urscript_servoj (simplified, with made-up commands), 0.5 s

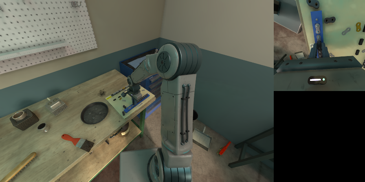R joints 5 24 22 117 -14 41 80, 487 105 49, 1 0 -100, 81 59 1, 14. Torso joints 527. Base. Camera 5 141 643, 71 -8 -70, -11 -99 0
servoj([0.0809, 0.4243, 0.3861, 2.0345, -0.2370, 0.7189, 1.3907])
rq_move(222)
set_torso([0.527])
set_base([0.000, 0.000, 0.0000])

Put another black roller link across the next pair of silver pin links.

servoj([0.0733, 0.4421, 0.3777, 2.0394, -0.2473, 0.6983, 1.3981])
rq_move(187)
set_base([0.000, 0.000, -0.0001])
